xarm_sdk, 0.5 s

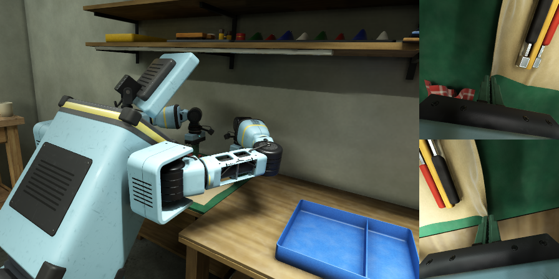R 609 -196 65, 2 4 -100, 100 1 2, 2. L 608 44 70, 2 -5 -100, -100 0 -2, 2. Base. Camera -428 -712 513, 81 53 -27, 56 -83 5
right.set_servo_cartesian([608.8, -196.3, 64.8, 178.9, -2.5, 90.4])
right.set_gripper_position(19)
left.set_servo_cartesian([608.4, 44.0, 69.9, -178.6, -2.8, -90.3])
left.set_gripper_position(14)
base.move(0.0, 0.0, 0.0)

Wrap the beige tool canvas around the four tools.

right.set_servo_cartesian([578.6, -195.9, 88.3, 176.5, -2.9, 90.4])
right.set_gripper_position(33)
left.set_servo_cartesian([576.6, 43.1, 94.1, -175.9, -2.6, -90.3])
left.set_gripper_position(0)
base.move(0.0, -0.1, 0.0)
